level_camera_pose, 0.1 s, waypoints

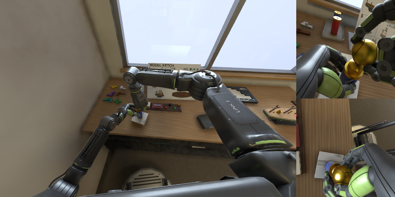R -58 488 389, -32 89 32, 64 46 -62, 35, tips 16 17 124, 24 68 125, 6 67 125, -10 43 56, -22 41 51. L -69 563 392, 78 59 22, 26 1 -96, 33, tips 16 -23 124, 22 -71 126, 5 -70 125, -12 -65 122, -28 -67 110. Base. Head -5 48. Camera 668, 0 74 67, 100 0 0
R485622347468589532564546438035t500500500i500500500m500500500r500500500l500500500 L483641348578559522526501404033t500500500i500500500m500500500r500500500l500500500 B500500500 E500500

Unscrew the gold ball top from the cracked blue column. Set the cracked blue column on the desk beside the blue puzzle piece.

R486622348465589529569546444021t502524494i498487497m499490497 L483642348577560521526500404018t500479494i499514497m499507498l500499500
